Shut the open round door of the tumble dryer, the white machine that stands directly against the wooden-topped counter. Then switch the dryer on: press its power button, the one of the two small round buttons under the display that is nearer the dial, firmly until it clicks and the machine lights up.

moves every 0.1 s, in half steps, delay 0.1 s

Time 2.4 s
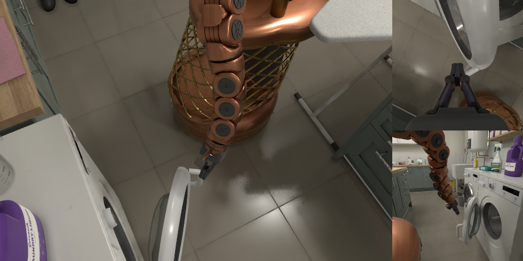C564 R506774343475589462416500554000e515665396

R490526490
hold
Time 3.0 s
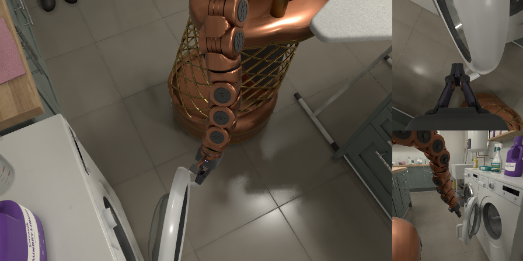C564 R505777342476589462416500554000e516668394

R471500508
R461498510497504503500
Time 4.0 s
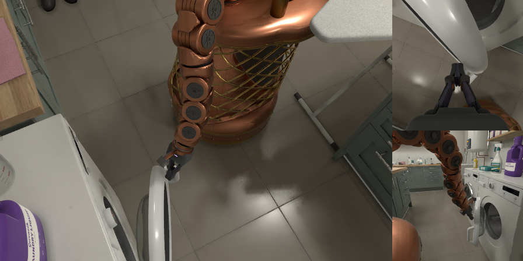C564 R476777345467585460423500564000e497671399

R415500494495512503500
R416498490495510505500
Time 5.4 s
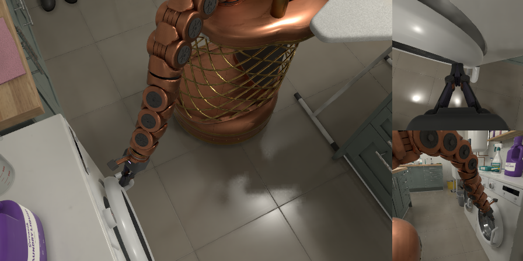C564 R442777338458582461432500574000e483676393

R478500493
hold
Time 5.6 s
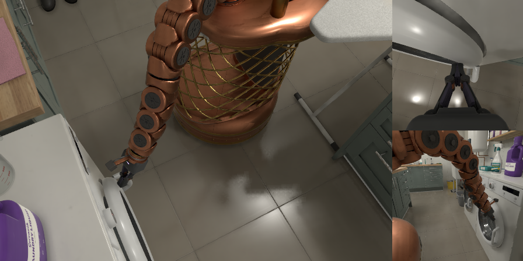C564 R441777338457581461433500574000e482676393

R483500498
R485500497
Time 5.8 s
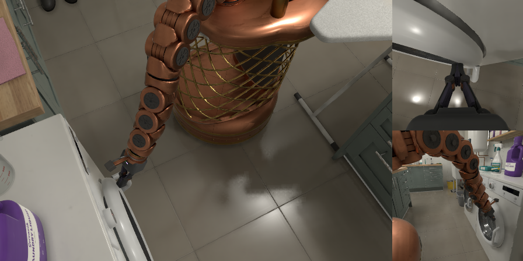C564 R440777338458581461432500574000e482676393

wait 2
R497488503497502505500
R508476508
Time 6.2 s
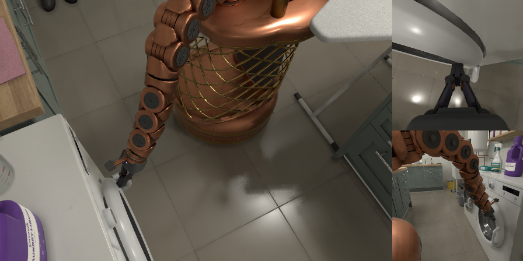C564 R440777338457581461432500574000e483676393

R517456511492504510500
R520446508489506515500e536478541
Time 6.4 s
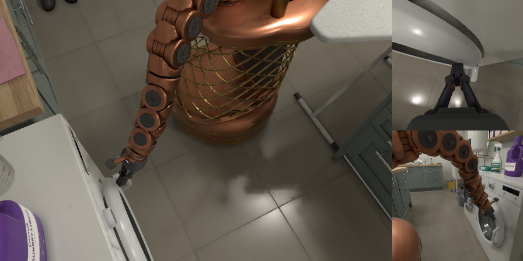C564 R441774339455580460433500574000e484674397

R520428508486508519500e527468539
R513412501482510522500e511454530
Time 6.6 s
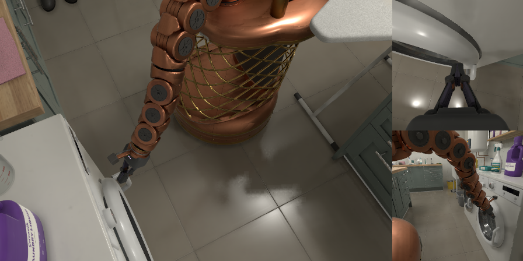C564 R443768340450575457435500576000e487670401

R509404496480510523500e501448516
R500396492481510525500e505450511
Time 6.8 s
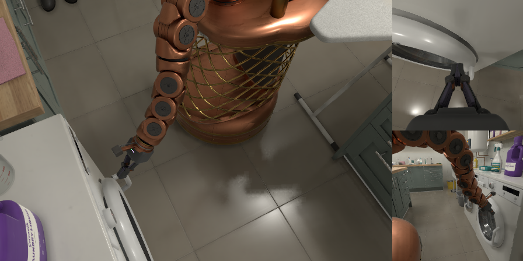C564 R444759340443568454437500578000e487665404

R492398492483510526500e512460508
R484400491483512526500
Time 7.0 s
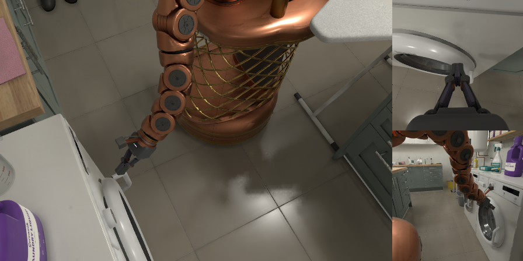C564 R444748339436560452440500580000e488660405

R477414489485510524500
R471430482486508519500
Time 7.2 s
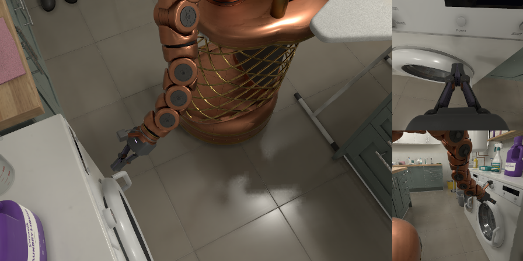C564 R442738339430551451443500582000e489657406

R465454479489508517500
R463474479494504511500
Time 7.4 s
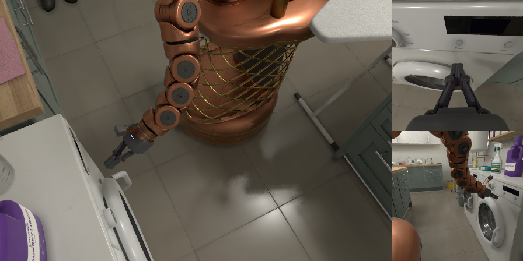C564 R439732337425545451445500584000e490657405

R466488483497502507500
R472494486
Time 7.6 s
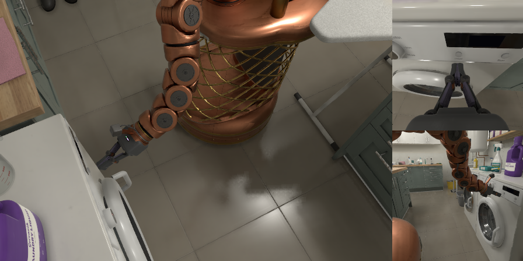C564 R435730335423542451446500584000e490658403

R481498490
R489500494
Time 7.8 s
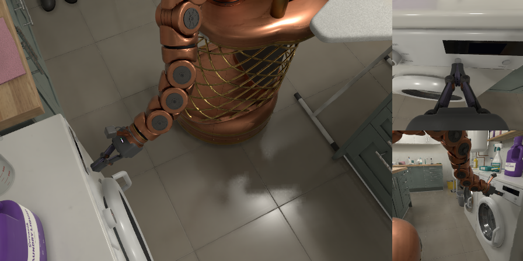C564 R432729333423541451447500585000e489659402

R491500496
R491500496
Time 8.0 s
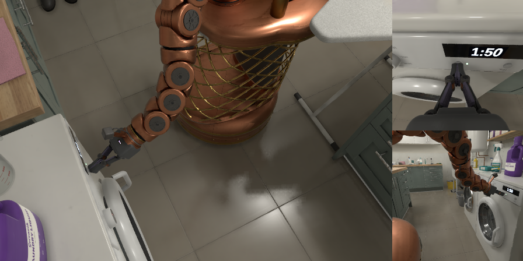C564 R431729333423541451447500585000e489659402

R489500494
hold
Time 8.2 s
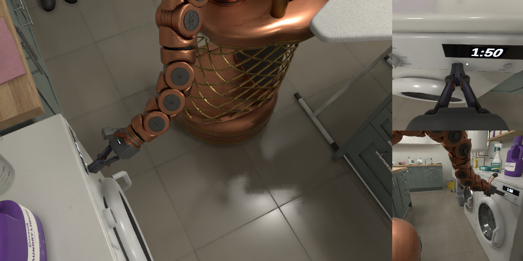C564 R431729333423541451447500585000e489659402

hold
R507500503500498498540
R523500511503496493540
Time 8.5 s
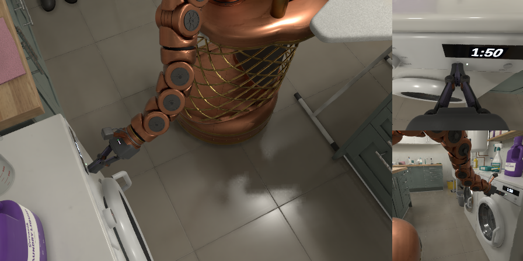C564 R431729333423541451447500585000e489658403

R546500525511492485540
R560498532517490476540
